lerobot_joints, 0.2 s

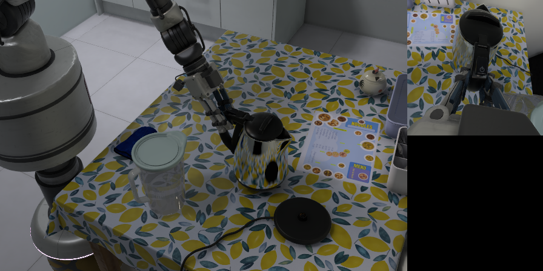R joints 44 46 109 -111 17 136, 401 -451 184, 17 -54 -83, -95 -31 0, 25. Torso joints 126. Camera -107 -1174 949, 38 63 -68, 83 -56 -6
{"j1.pos": 43.7, "j2.pos": 46.4, "j3.pos": 108.8, "j4.pos": -111.1, "j5.pos": 16.8, "j6.pos": 135.7, "grip.pos": 21, "t1.pos": 126.1}

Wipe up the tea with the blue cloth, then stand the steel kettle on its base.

{"j1.pos": 43.8, "j2.pos": 45.9, "j3.pos": 109.4, "j4.pos": -114.7, "j5.pos": 17.3, "j6.pos": 139.4, "grip.pos": 0, "t1.pos": 126.3}
